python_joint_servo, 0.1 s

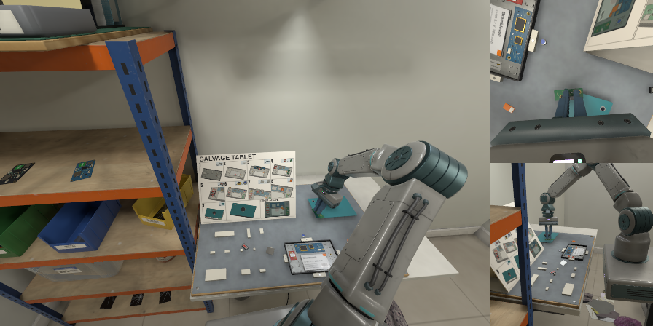R joints 58 47 34 97 -21 53 -125, 491 -266 59, -6 19 -98, 95 30 0, 8. Torso joints 506. Base. Camera 9 137 731, 79 -12 -61, -16 -99 0
arm.servo_j([1.017, 0.814, 0.587, 1.692, -0.361, 0.921, -2.188])
arm.gripper.move(0.008)
torso.move(0.506)
base.move(0.000, 0.000, 0.000)

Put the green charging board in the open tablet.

arm.servo_j([1.119, 0.712, 0.579, 1.896, -0.312, 0.800, -2.134])
arm.gripper.move(0.005)
